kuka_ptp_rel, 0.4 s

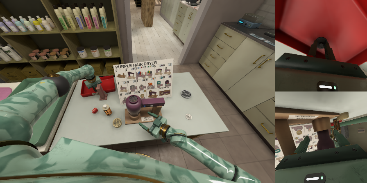R joints 14 34 -62 107 30 -14 1, 346 14 80, 44 82 -36, -88 47 -1, 82. L joints 67 34 -93 25 118 -72 -121, 540 460 21, 0 -1 -100, 76 -65 1, 25. Torso joints 392. Base. Head 12 52. Camera 121 16 642, 60 13 -79, 21 -98 0

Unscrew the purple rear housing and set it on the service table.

R: PTP_REL {A1 -0.07, A2 0.02, A3 0.03, A4 0.05, A5 -0.04, A6 0.00, A7 -0.01}
L: PTP_REL {A1 0.70, A2 1.76, A3 -0.46, A4 3.52, A5 -0.62, A6 -0.21, A7 1.81}
